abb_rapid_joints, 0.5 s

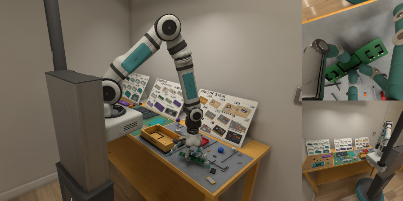R joints 40 38 126 0 16 -53, 366 -255 884, 0 0 -100, 98 22 0, 24, tips 0 -20 133, 99 -32 140, 11 16 133, -11 16 133, -101 -33 139. Torso joints 793. Base. Camera -368 -661 1465, 69 65 -31, 69 -72 1
MoveAbsJ [39.9,38.0,126.1,0.2,15.6,-52.8], vmax, fine, tool0;
g_MoveTo 24.1;
Set_thumb [0.0,-20.5,133.3];
Set_index [99.4,-32.1,139.6];
Set_middle [11.2,16.4,132.8];
Set_ring [-11.2,16.4,132.7];
Set_little [-100.8,-32.9,138.5];
Set_torso [792.7];
Set_base [0.0,0.0,0.0];

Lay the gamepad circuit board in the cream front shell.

MoveAbsJ [39.3,34.9,127.2,0.1,17.7,-51.6], vmax, fine, tool0;
g_MoveTo 9.4;
Set_thumb [0.0,-16.3,130.8];
Set_index [97.4,-31.4,141.0];
Set_middle [10.4,12.7,131.0];
Set_ring [-10.5,12.7,130.7];
Set_little [-97.2,-31.7,141.1];
Set_base [-0.1,0.2,0.0];
